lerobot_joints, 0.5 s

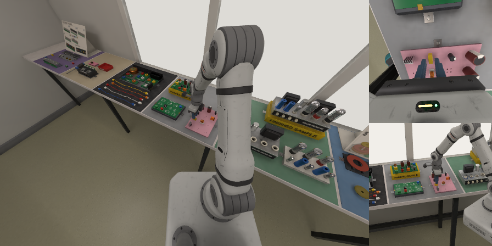R joints -10 31 114 0 35 -51, 535 80 52, 0 0 -100, 87 -49 0, 21. Torso joints 521. Base. Head 0 53. Camera -2 150 682, 60 0 -80, 0 -100 0
{"j1.pos": -9.6, "j2.pos": 30.6, "j3.pos": 114.0, "j4.pos": -0.1, "j5.pos": 35.3, "j6.pos": -51.0, "grip.pos": 20, "t1.pos": 521.4, "forward.pos": 0.0, "left.pos": 0.0, "turn_left.pos": 0.0, "pan.pos": 0.0, "tilt.pos": 53.0}

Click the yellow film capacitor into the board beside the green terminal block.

{"j1.pos": -9.7, "j2.pos": 32.5, "j3.pos": 114.2, "j4.pos": -0.1, "j5.pos": 33.2, "j6.pos": -50.9, "grip.pos": 20, "t1.pos": 521.4, "forward.pos": 0.1, "left.pos": 0.0, "turn_left.pos": 0.0, "pan.pos": 0.0, "tilt.pos": 53.0}
